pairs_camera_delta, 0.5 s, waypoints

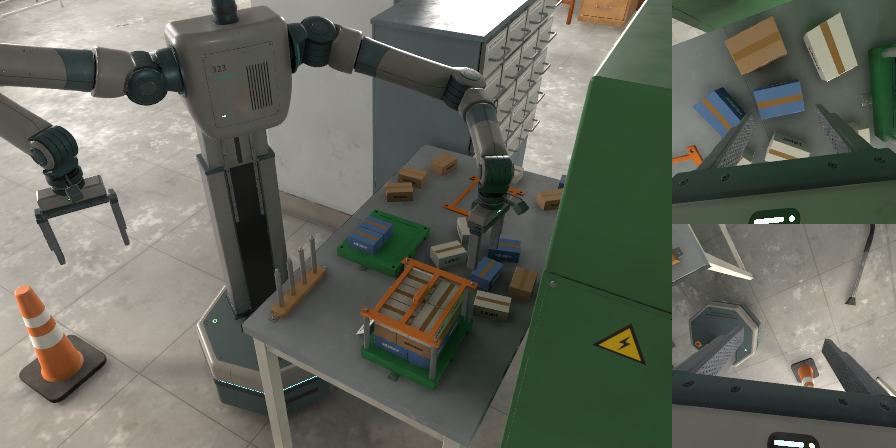R -545 54 1263, 5 79 61, -90 30 -32, 128. L 390 79 1486, 4 80 60, -67 47 -57, 98. Base. Camera 1070, -4 -79 -61

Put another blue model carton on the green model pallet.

R: position x=+0 y=-1 z=+0 rotation rx=+0.0 ry=+0.0 rz=+0.0 | L: position x=+16 y=+11 z=+2 rotation rx=+0.0 ry=-3.0 rz=-2.7 | base forward=+0 left=+0 turn_left=+0.0
